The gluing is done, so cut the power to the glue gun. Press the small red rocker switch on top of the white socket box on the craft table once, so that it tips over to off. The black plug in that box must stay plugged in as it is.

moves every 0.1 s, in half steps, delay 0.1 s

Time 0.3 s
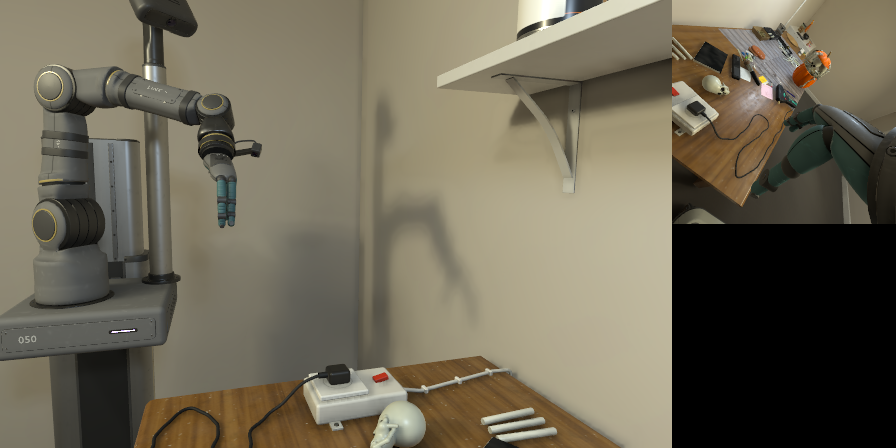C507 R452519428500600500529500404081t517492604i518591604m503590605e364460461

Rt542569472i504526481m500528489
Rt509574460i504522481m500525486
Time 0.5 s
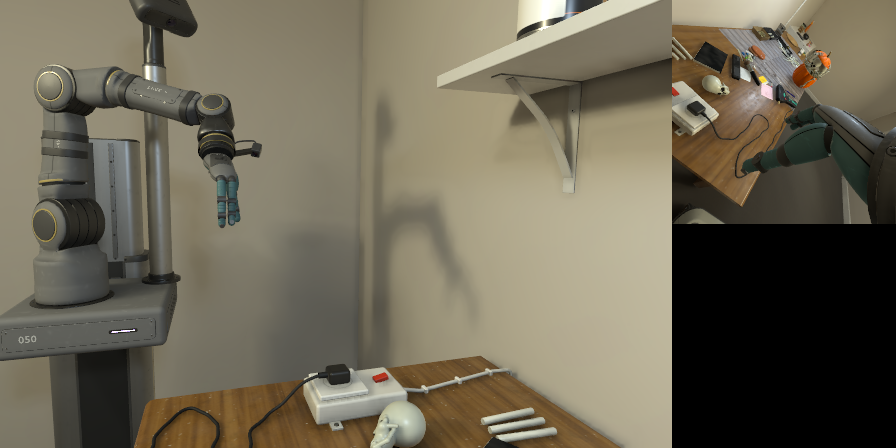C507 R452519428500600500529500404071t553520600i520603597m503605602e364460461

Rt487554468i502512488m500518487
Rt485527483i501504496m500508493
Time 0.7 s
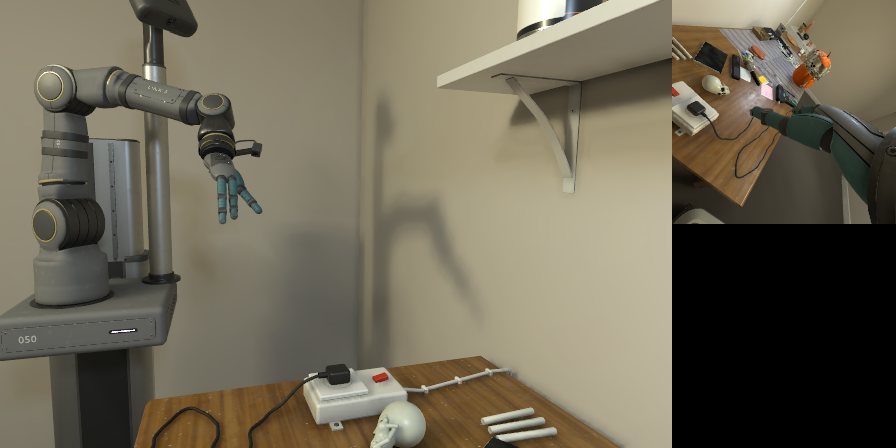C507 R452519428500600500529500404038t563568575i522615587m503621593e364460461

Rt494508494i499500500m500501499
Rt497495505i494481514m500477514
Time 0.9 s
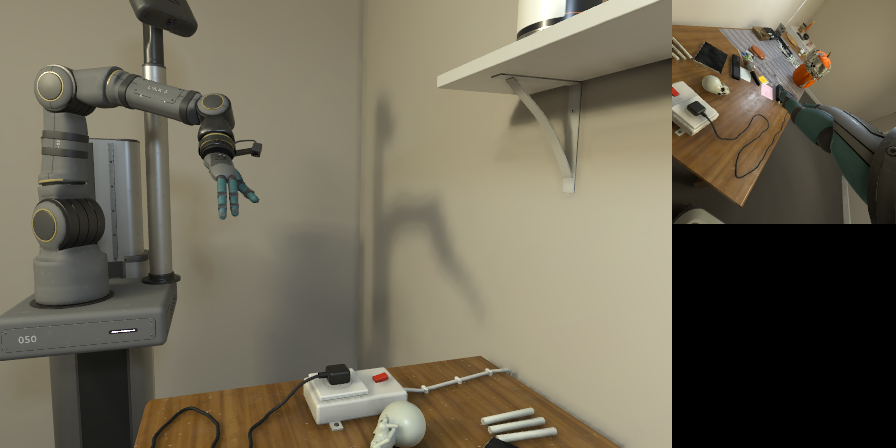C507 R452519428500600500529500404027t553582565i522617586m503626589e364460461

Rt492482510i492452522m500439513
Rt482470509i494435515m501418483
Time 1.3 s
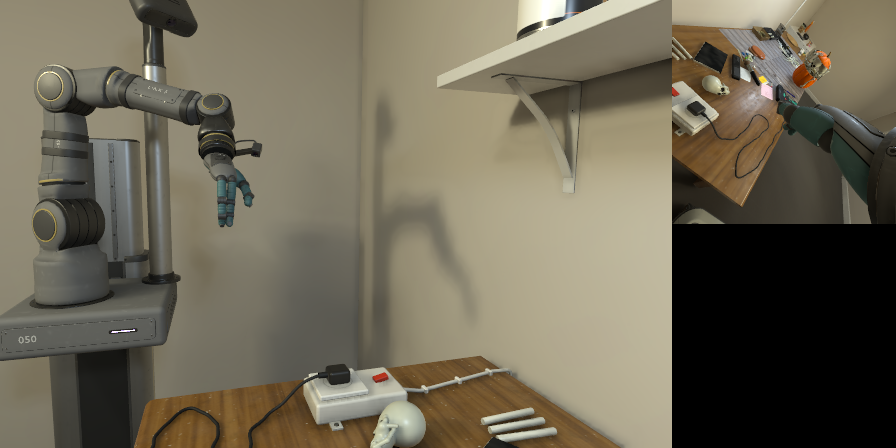C507 R452519428500600500529500404000t542568574i514571608m504564601e364460461

Rt486483495i500494499m501495482
Rt494493498i500496499m500499495
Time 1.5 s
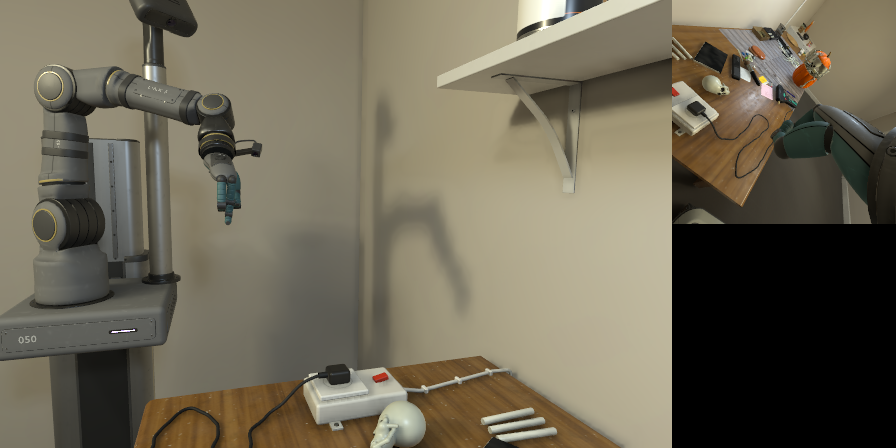C507 R452519428500600500529500404000t524543571i514545606m505537565e364460461

Rt498498498i500497499m500500498
R512508498500498498500t499499499i500497499
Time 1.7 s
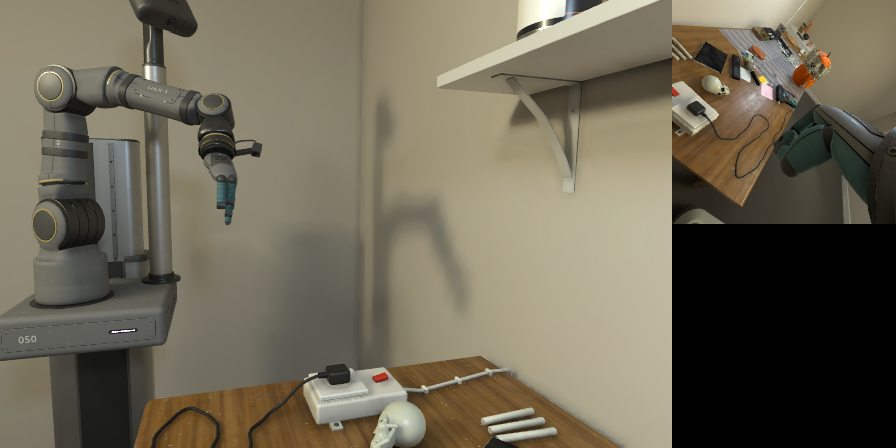C507 R452519428500600500529500404000t520539569i514544606m505537563e364460461

R532522497499496494500t499499499i500497499
R558538497497492490500t499499499i500499500
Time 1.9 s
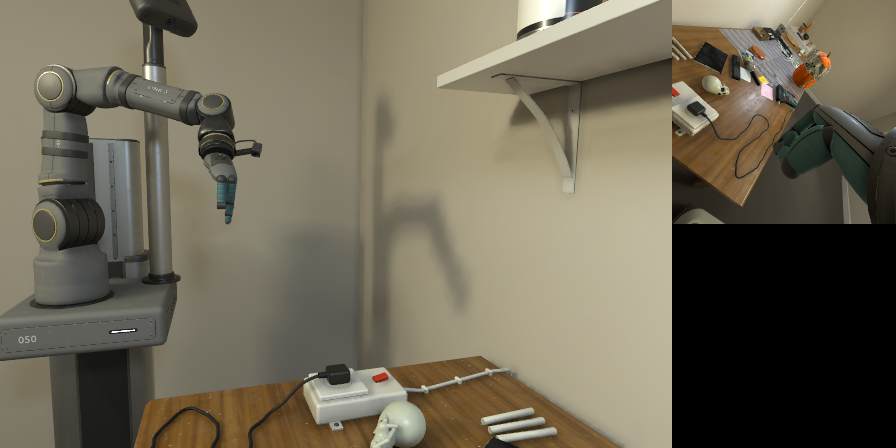C507 R453519428501600500530500405000t520538568i514541605m505537562e366460461

R578554496496490488500t499499499
R593564498496488488500
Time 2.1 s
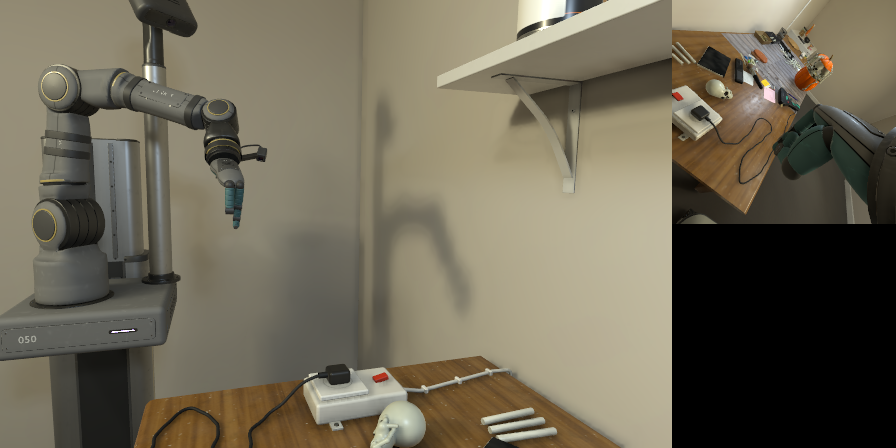C507 R459523427503600499532498405000t519538568i514541605m505537562e371460459

R603572499496488486500t499500500
R607576498496488486500t499500500
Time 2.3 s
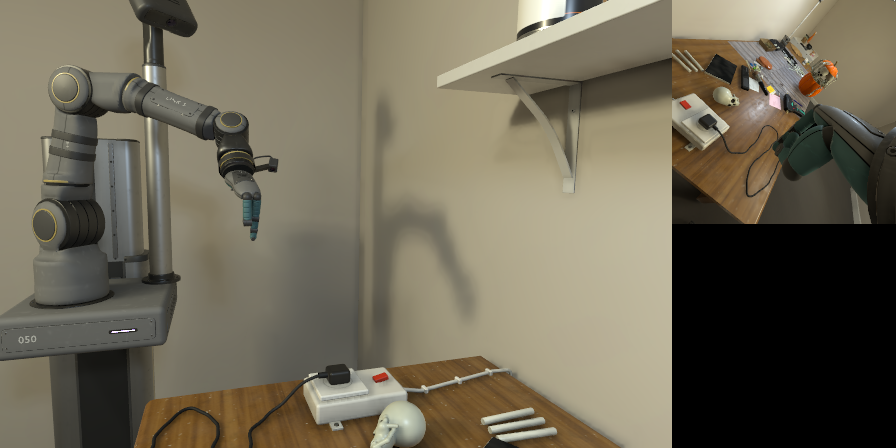C507 R465527427506600498535496406000t519537568i514541605m505537562e375461458

R607578498496488486500
R605580496496488486500
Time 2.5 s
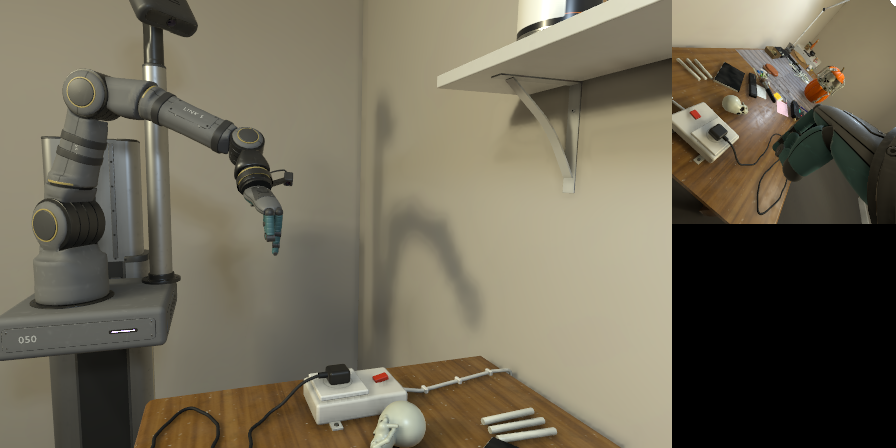C507 R475534427510599497538493408000t518537568i514541605m505537562e383463456

R603582497496488484500
R601584497496488484500
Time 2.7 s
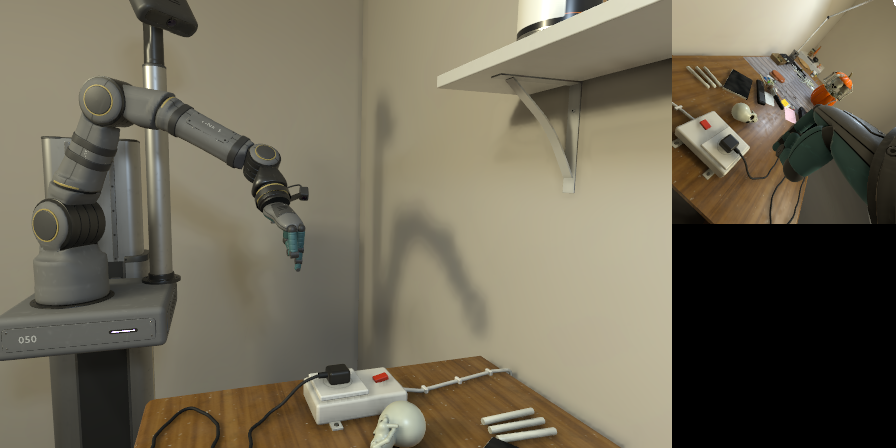C507 R486543427514599496541490409000t518537567i514541605m505537562e396470453

R599586497496488484500
R597590498496488484500
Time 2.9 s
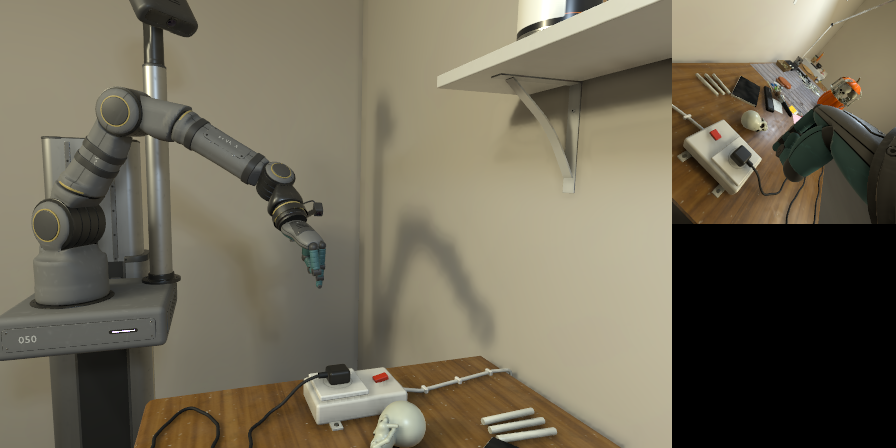C507 R493548427517598495543488411000t518537567i514541605m505537562e400472452

R593594498494488485500
R583590500496488486500
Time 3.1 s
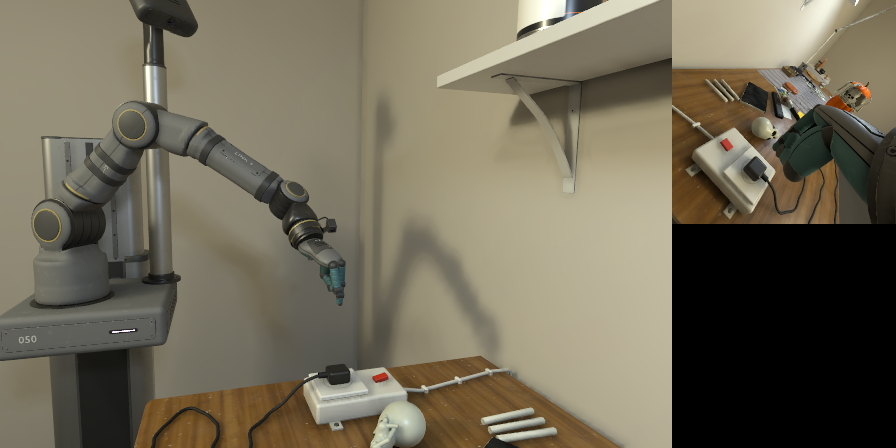C507 R502556427521598495546485412000t518537567i514541605m505537562e408479452

R568582498496490488500
R550564497
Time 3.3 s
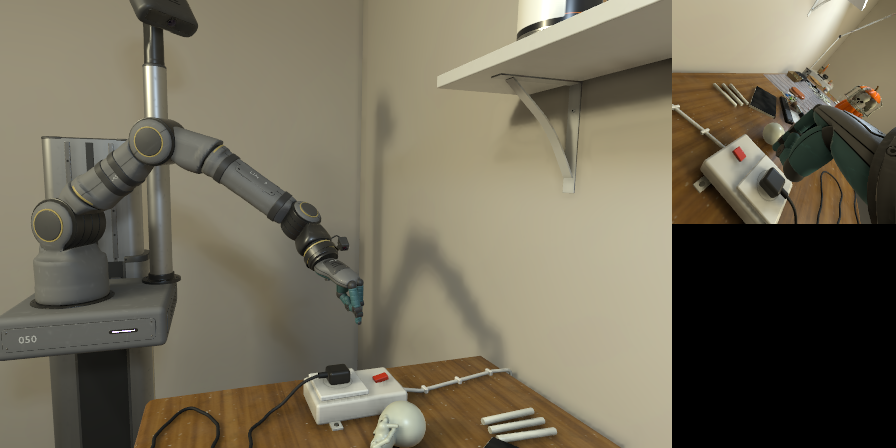C507 R512567427526596494549482415000t518537567i514541605m505537562e417490453

R534546497497496494500
R520526499
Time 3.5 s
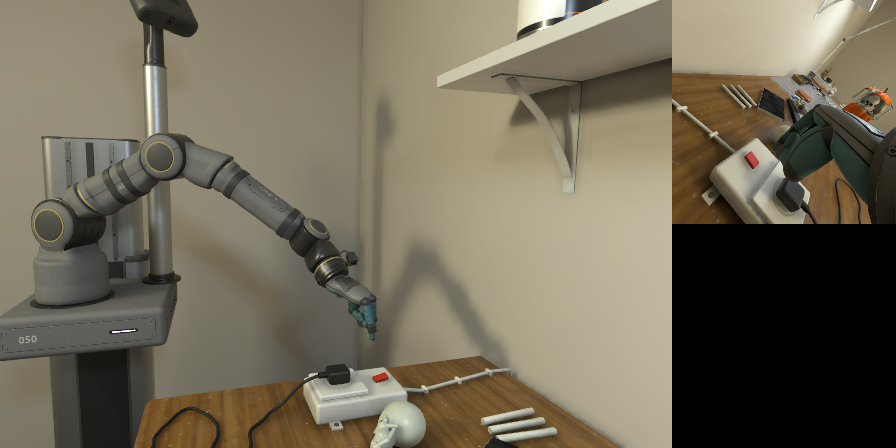C507 R516572427528596494550480416000t518537567i514541605m505537562e420495453

R510514499
hold
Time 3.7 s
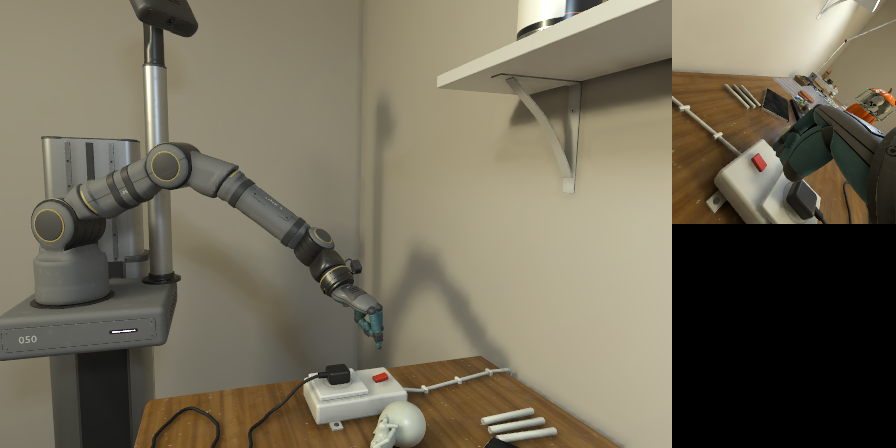C507 R518575427529596493551479416000t518537567i514541605m505537562e421497453

hold
hold
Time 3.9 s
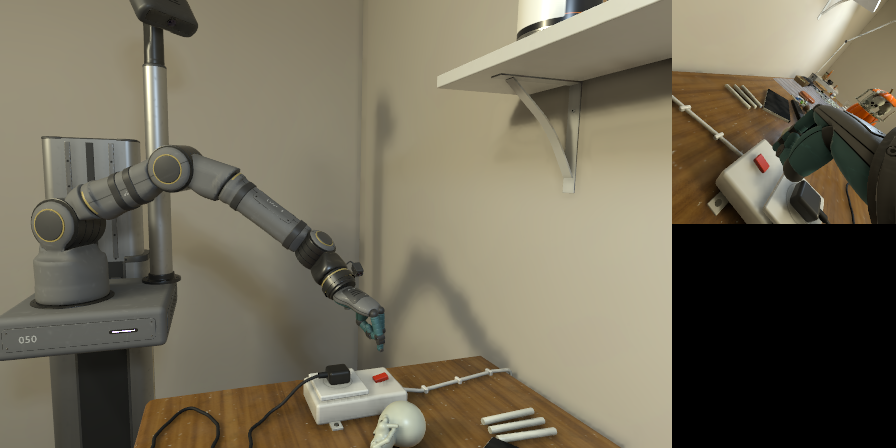C507 R518575426529596493551479416000t518537567i514541605m505537562e421497453

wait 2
R498496498
hold
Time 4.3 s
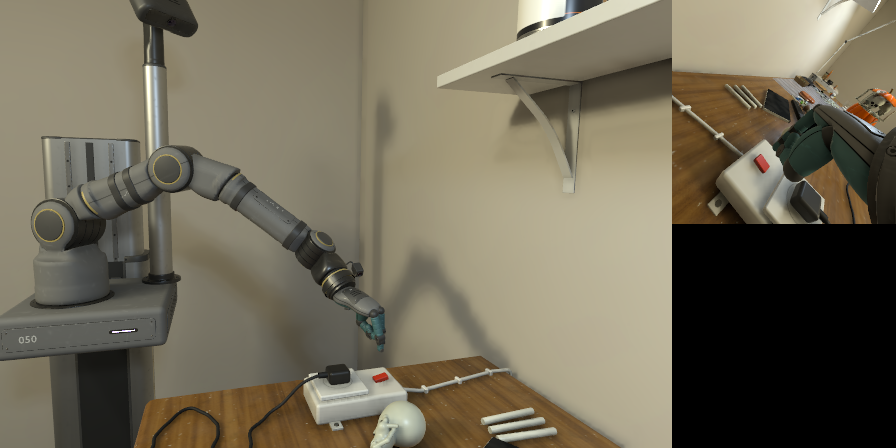C507 R518575426529595493550479416000t518537567i514541605m505537562e421497453

hold
hold
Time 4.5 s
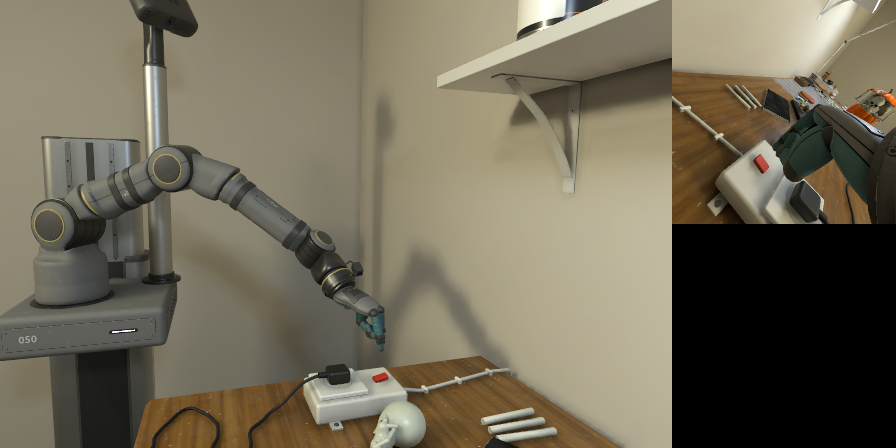C507 R518575426529595493550479416000t518537567i514541605m505537562e421497453

R501510496
R505524495
R507538495500500498500
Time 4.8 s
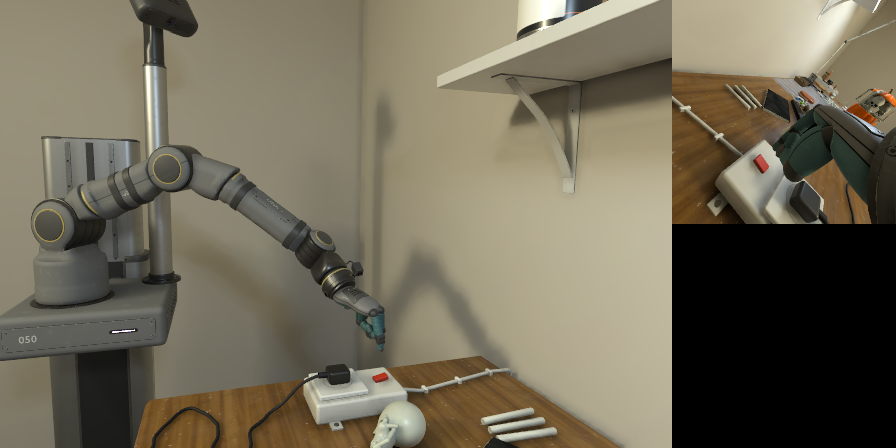C507 R518575426529595493550479416000t518537567i514541605m505537562e421497453

R509542495
R505538495
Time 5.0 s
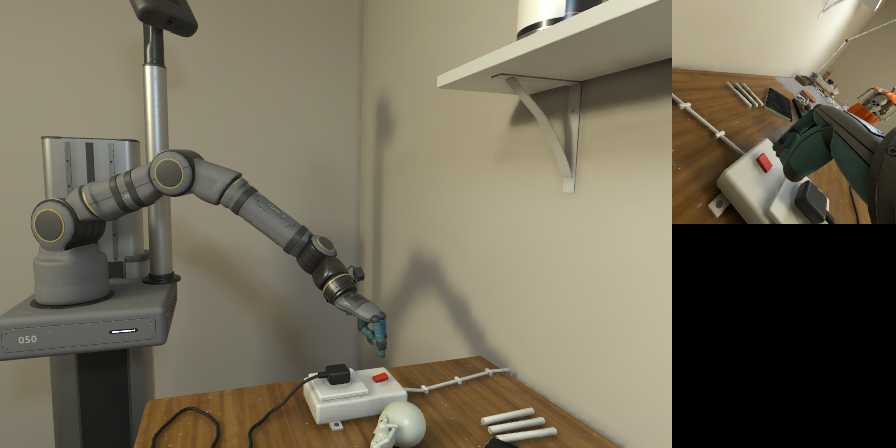C507 R519578426529595493550479416000t518537567i514541605m505537562e422500453

R504532497
R500526500
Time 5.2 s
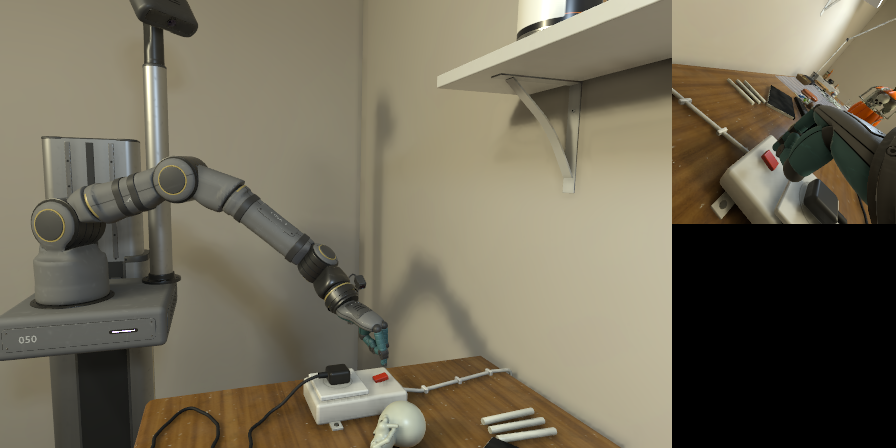C507 R520583425530595493550478416000t518537567i514541605m505537562e424504453

R500522500
R498518498
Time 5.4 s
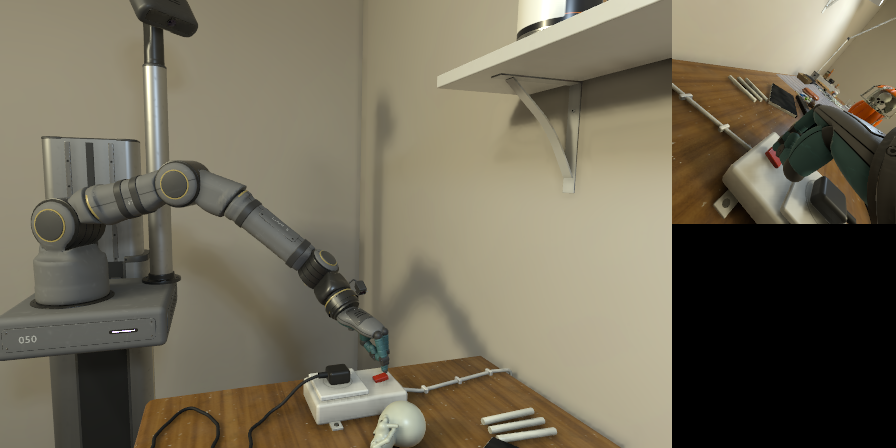C507 R520585426530595493550478416000t518537567i514541605m505537562e424505454

R498516498i500499500
hold
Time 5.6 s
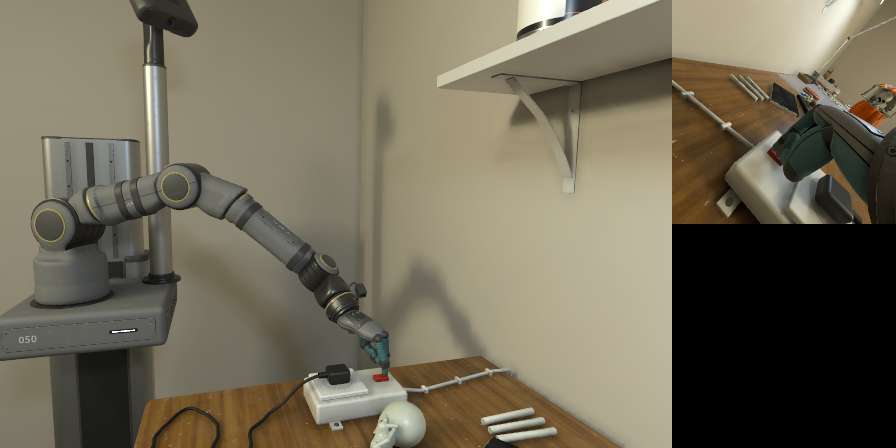C507 R521586426530595493550478416000t518537567i514541605m505537562e424506454

R496510499
R496494499
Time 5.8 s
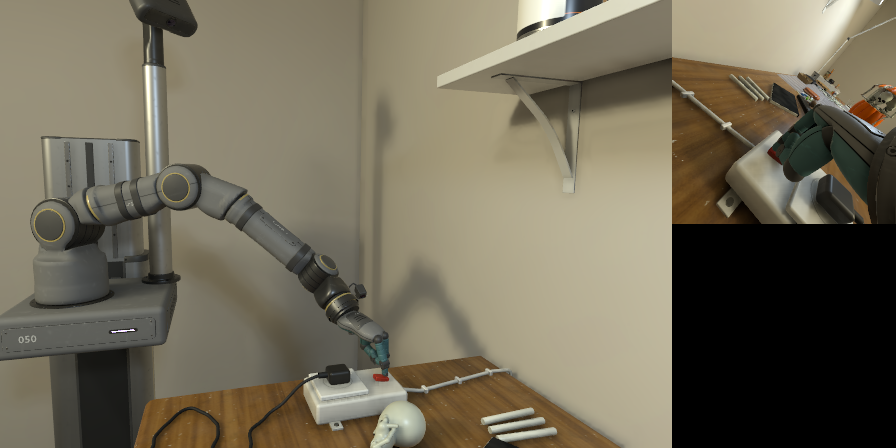C507 R521586426531595493550478416000t518537567i514540605m505537562e425506454

R496474499
R494444499
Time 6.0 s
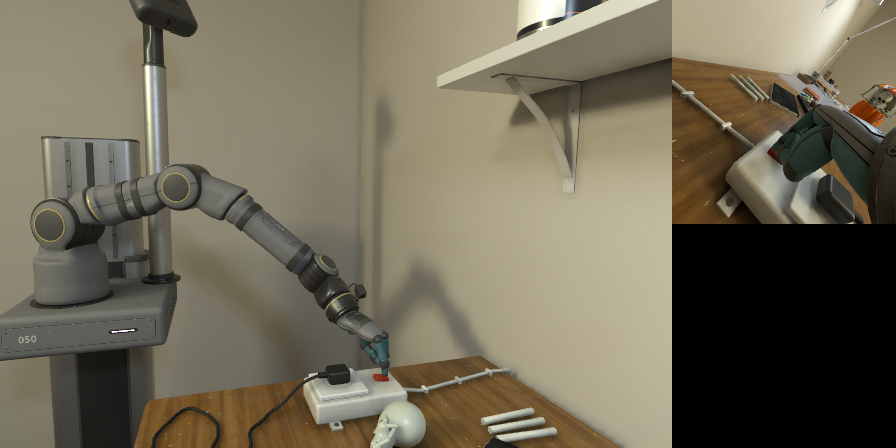C507 R520586426530595493550478416000t518537567i514540605m505537562e424505454

R492416499
R480400503
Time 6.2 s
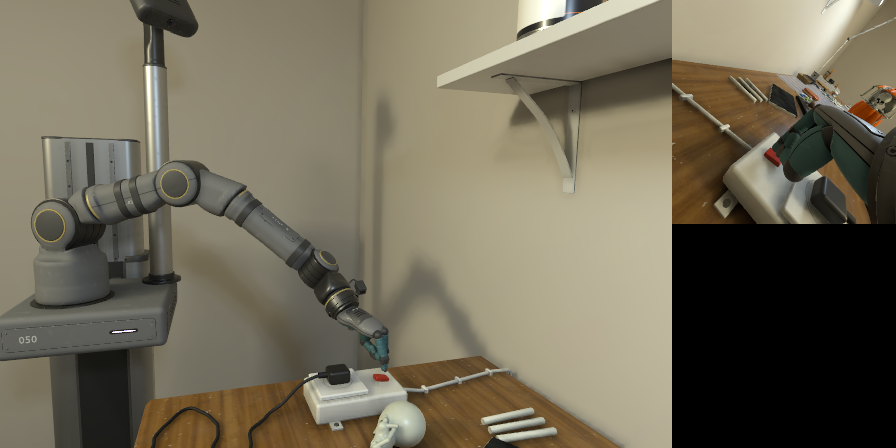C507 R520582426530595493550478416000t518537567i515539604m505537562e423503454

R473390506
R461388508
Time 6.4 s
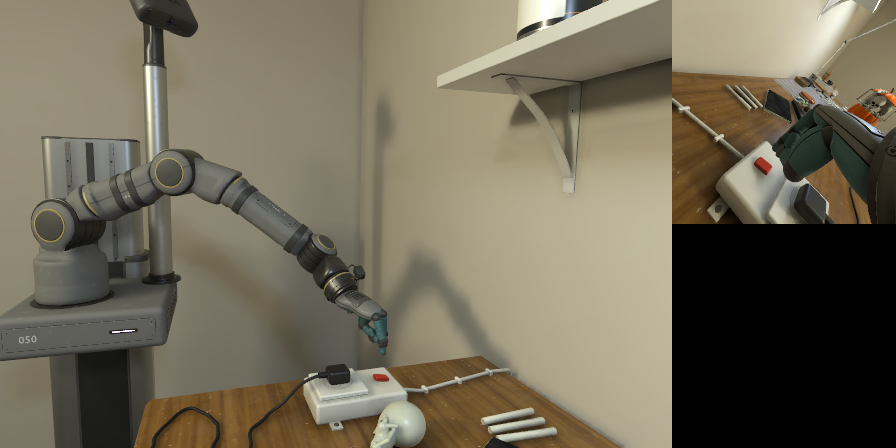C507 R519574426530595493550478416000t518537567i515539604m505537562e421497453

R457394510
R459412510
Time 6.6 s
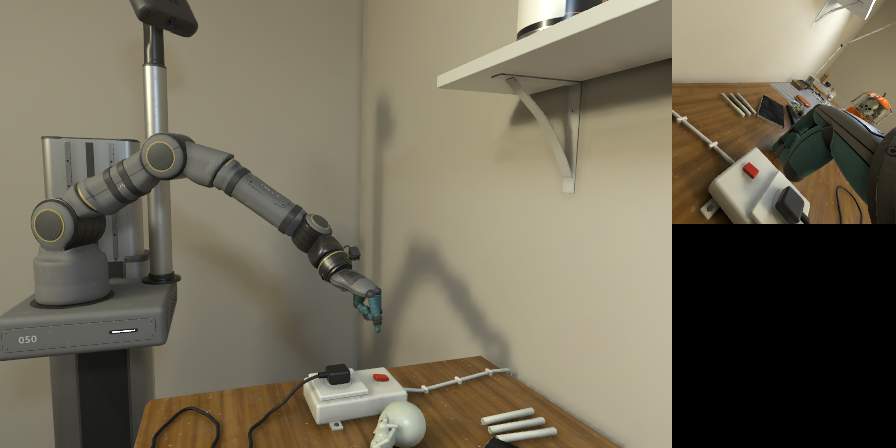C507 R515562427530595493550478416000t518537567i515539604m505537562e414486454

R467434507
R477458506
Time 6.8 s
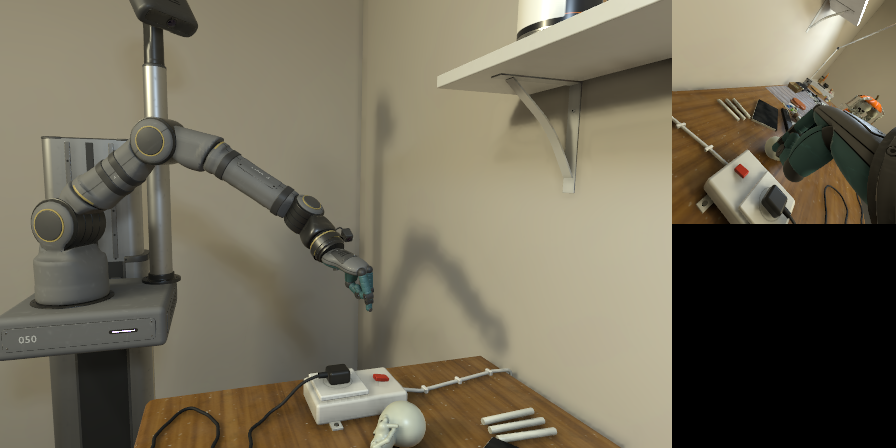C507 R512554428530595493550478416000t518537567i515539604m505537562e410481454

R486476502
R492488501
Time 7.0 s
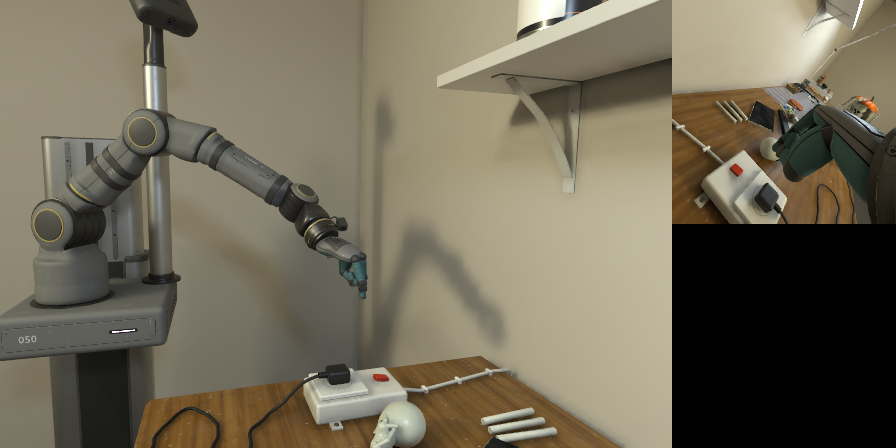C507 R510551428530595493550478416000t518537567i515539604m505537562e409480454

hold
hold
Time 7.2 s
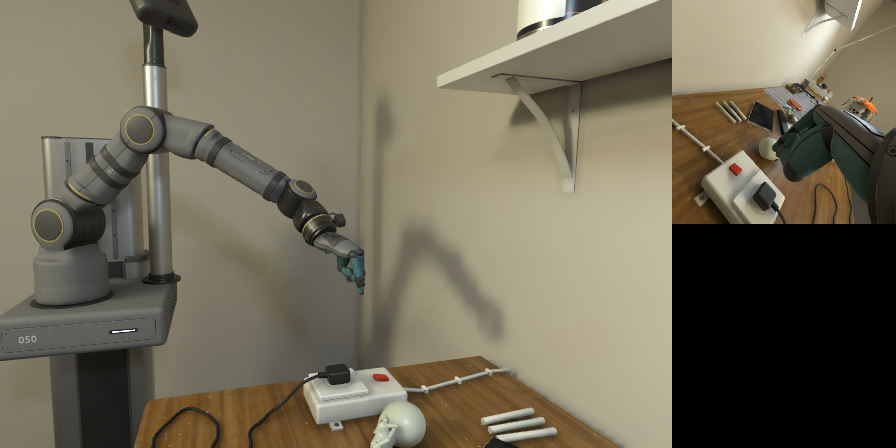C507 R509550429530595493550478416000t518537567i515539604m505537562e408479454

hold
Ri500501500
Rt500500506i499508502m500500503
Rt498493524i498524504m499504519
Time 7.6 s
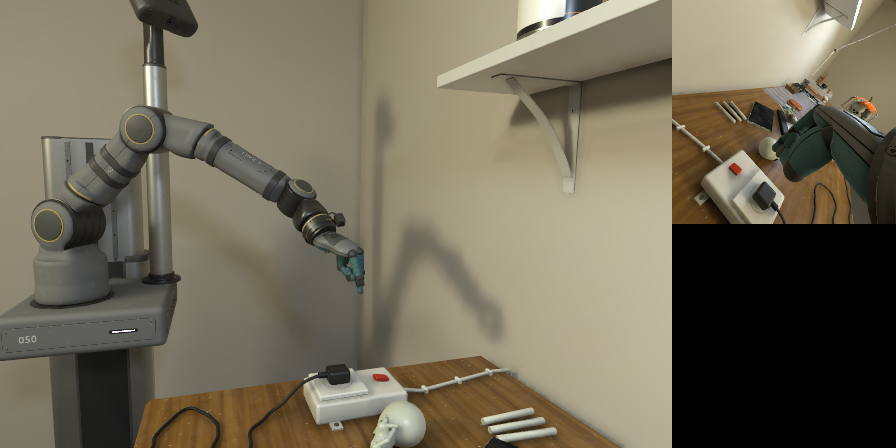C507 R509550429530595493550478416000t518537567i515539604m505537562e408479454

Rt496474536i500535503m498524537
Rt496459529i503537500m498544537
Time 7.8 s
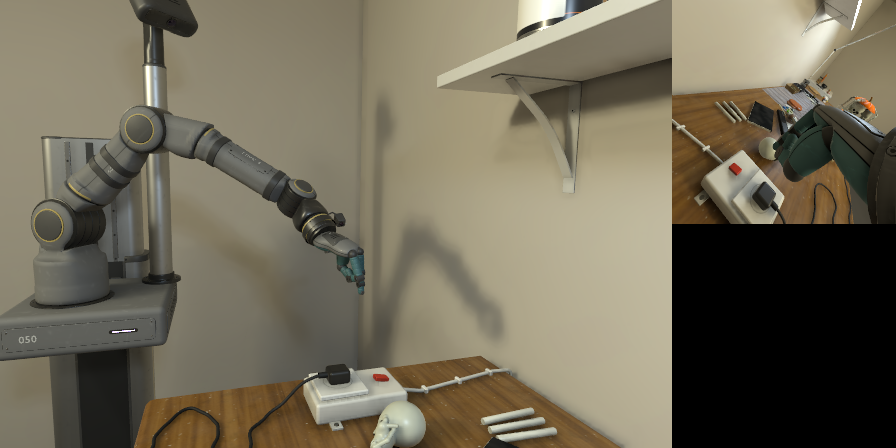C507 R509550429530595493550478416000t517535583i513552607m505538575e408479454

Rt497459512i502530496m499544522
Rt499475501i503519496
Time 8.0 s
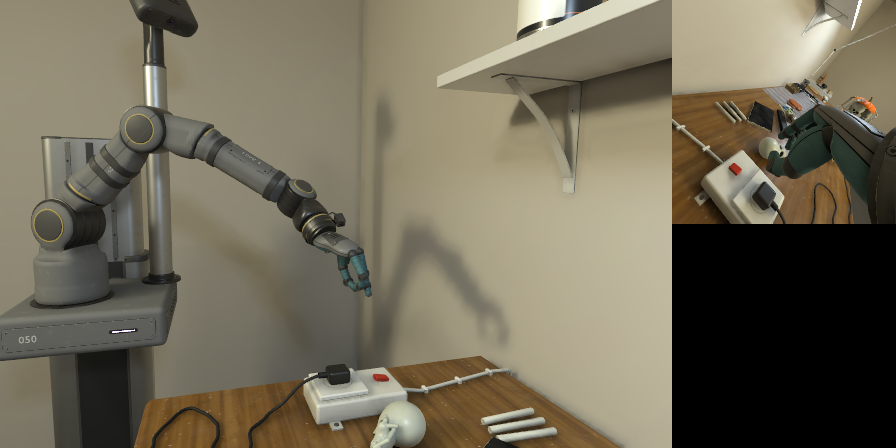C507 R509550429530595493550478416051t514508605i515575608m503567603e408479454

Rt499488498m500515500
hold
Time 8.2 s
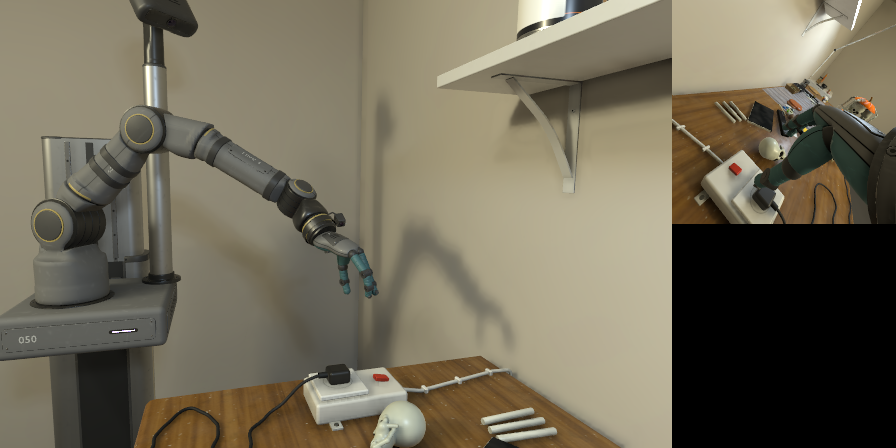C507 R509550429530595493550478416076t513494604i516584606m503582606e408479454

Ri501503499
hold
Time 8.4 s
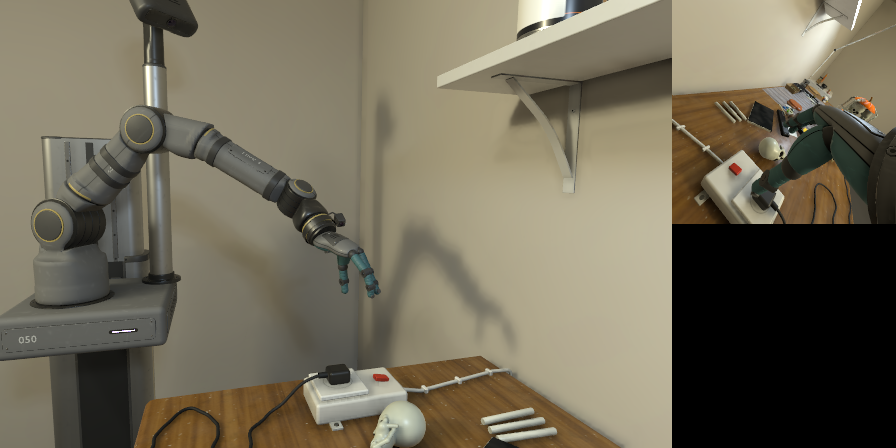C507 R509550429530595493550478416081t513490603i517587605m503588605e408479454

hold
hold
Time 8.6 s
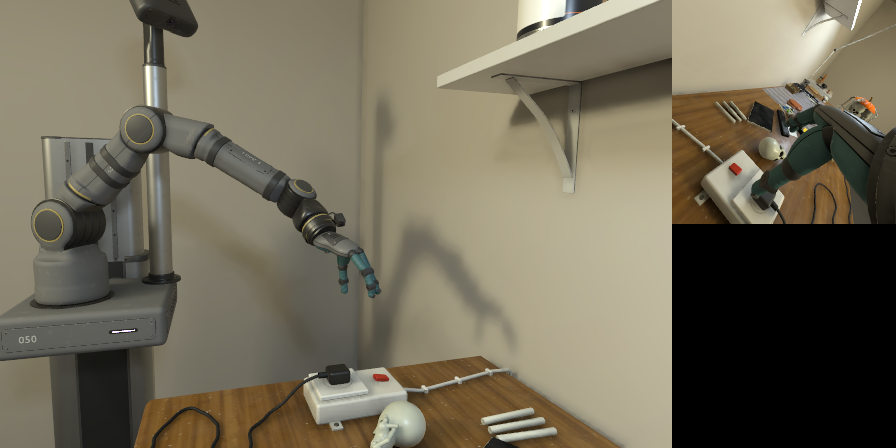C507 R509550429530595493550478416081t513490603i518587605m503589605e408479454

hold
hold
